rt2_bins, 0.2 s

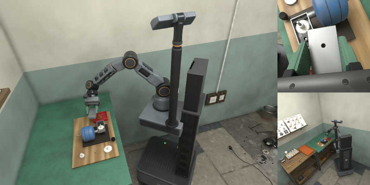R 456 341 147, -32 65 -69, 89 45 1, 51. Base. Camera -269 1034 931, 38 -74 -56, -91 -42 -6

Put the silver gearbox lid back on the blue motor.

0 96 140 129 128 128 152 145 128 128 128
